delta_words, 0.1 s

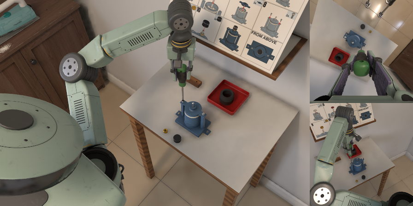R 17 791 685, -1 100 0, -98 -1 19, 31. Base. Camera 1064, -8 81 58, 100 10 0

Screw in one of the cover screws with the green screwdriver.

R right 1 down 2 away 1 cw 30 close 31 B500500500
